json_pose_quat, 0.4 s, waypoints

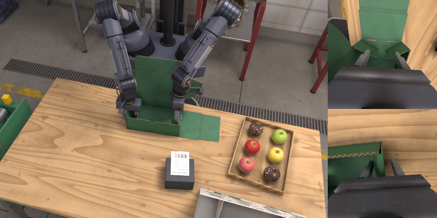R 476 -95 29, 0 0 -100, 1 -100 0, 52. L 450 136 98, 0 0 -100, 100 -1 0, 73. Base. Camera 1391 217 1246, -63 -10 -77, -18 98 2
{"right": {"position": [0.476, -0.095, 0.029], "rotation": [0.000, 1.000, 0.004, 0.000], "gripper": 0.052}, "left": {"position": [0.450, 0.136, 0.098], "rotation": [0.002, 0.710, 0.704, 0.001], "gripper": 0.073}, "base": [0.000, 0.000, 0.000]}

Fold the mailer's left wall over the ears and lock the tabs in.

{"right": {"position": [0.476, -0.096, 0.032], "rotation": [0.002, 1.000, 0.003, 0.000], "gripper": 0.005}, "left": {"position": [0.449, 0.138, 0.093], "rotation": [0.001, 0.709, 0.705, 0.001], "gripper": 0.074}}
